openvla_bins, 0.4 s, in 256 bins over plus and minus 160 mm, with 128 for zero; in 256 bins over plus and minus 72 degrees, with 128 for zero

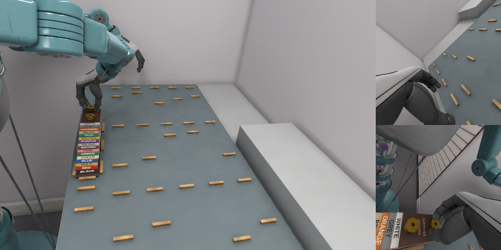R -310 -60 853, -10 84 53, -91 -30 30, 20, tips 15 29 124, 24 63 125, 6 65 125. L -246 -236 1112, -10 84 53, -97 5 -26, 66, tips 15 -7 124, 21 -87 126, 4 -87 125. Base. Camera 512, 10 -85 -52

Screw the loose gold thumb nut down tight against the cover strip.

128 129 127 125 160 148 11 128 126 128 128 127 128 128 127 129 128 128 128 128 128 128 174 128 128 128 128 128 128 128 128 128 128 128 128
